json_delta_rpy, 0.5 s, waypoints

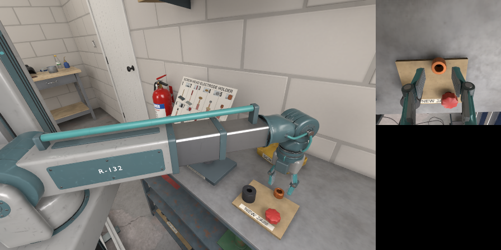R 683 99 862, 0 0 -100, 64 -77 0, 46. Base. Camera 404 -276 1336, -1 87 -50, 100 -4 -9

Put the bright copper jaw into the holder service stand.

{"arm": {"position": {"x": 0.4, "y": -0.8, "z": -33.2}, "rotation": {"roll": -0.1, "pitch": 0.1, "yaw": 0.0}}, "base": {"forward": -0.1, "left": 0.1, "turn_left": 0.0}}
